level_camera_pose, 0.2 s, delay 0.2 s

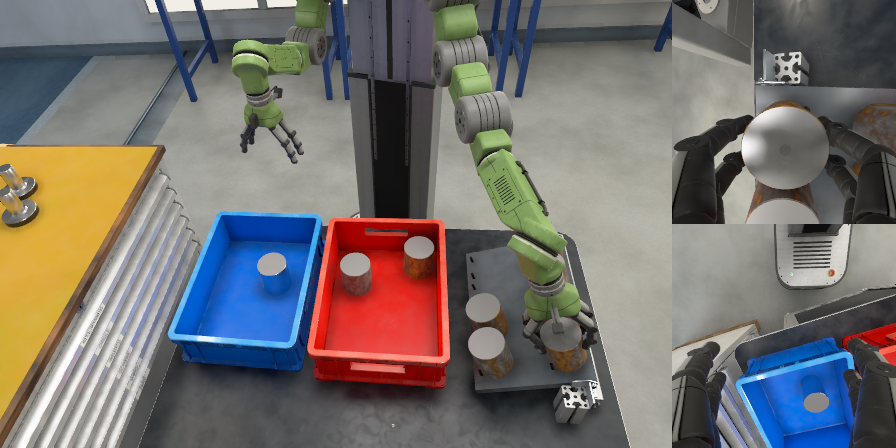R -244 791 1025, 0 100 0, 92 0 -40, 126, tips 18 -74 147, 18 74 147, -18 74 147, -18 -74 147. L 361 905 502, 32 92 -21, -93 35 11, 60, tips 19 39 146, 18 -37 146, -18 -36 147, -18 38 146. Base. Camera 1798, -7 73 68, 100 10 0
R439698506500600500592500460126t500500500i500500500m500500500r500500500 L590726375532592479407535511060t500500500i500500500m500500500r500500500 B500500500

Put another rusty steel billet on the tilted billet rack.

R439698507500600500592500460126 L590725376532592479407535511045t499463488i500550477m500549477r500449477
